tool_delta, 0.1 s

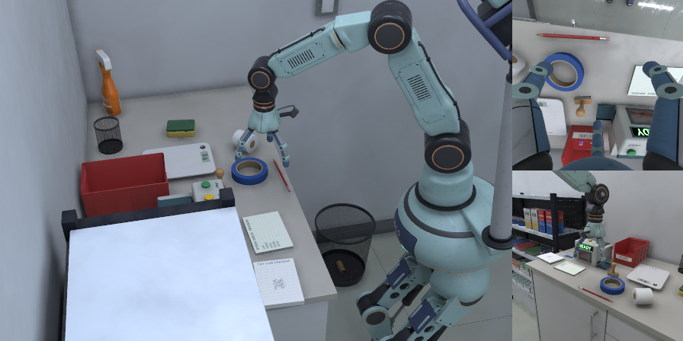R 9 1012 1464, 0 100 -1, -21 -1 -98, 140, tips 0 -78 147, 68 39 146, -68 39 146. Camera 2048, -1 59 81, 100 2 0

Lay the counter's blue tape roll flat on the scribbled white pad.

R473458522501500506499t500500500i500500500m500500500
